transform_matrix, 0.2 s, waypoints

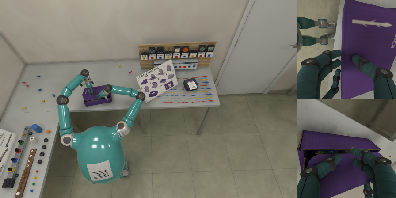R 481 -54 127, 25 46 -85, -38 86 35, 21, tips 0 -19 145, 12 19 147, -12 19 147. L 526 18 175, -19 0 -98, 98 1 -19, 22, tips 0 21 146, 12 -18 146, -12 -18 147. Base. Camera -625 -376 1646, 55 -7 -83, -18 -98 -4
right matrix: -0.891 -0.376 0.253 0.481 -0.231 0.857 0.460 -0.054 -0.390 0.352 -0.851 0.127; gripper: 0.021; thumb: 0.000 -0.019 0.145; index: 0.012 0.019 0.147; middle: -0.012 0.019 0.147
left matrix: -0.006 0.982 -0.187 0.526 1.000 0.007 0.002 0.018 0.003 -0.187 -0.982 0.175; gripper: 0.022; thumb: 0.000 0.021 0.146; index: 0.012 -0.018 0.146; middle: -0.012 -0.018 0.147
base: 0.000 0.000 0.000

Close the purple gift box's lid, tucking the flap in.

right matrix: -0.871 -0.388 0.303 0.491 -0.221 0.858 0.464 -0.055 -0.440 0.337 -0.832 0.123; gripper: 0.023; thumb: 0.000 -0.022 0.146
left matrix: -0.006 0.982 -0.191 0.526 1.000 0.007 0.002 0.018 0.003 -0.191 -0.982 0.173; gripper: 0.021; thumb: 0.000 0.020 0.146; index: 0.012 -0.019 0.147
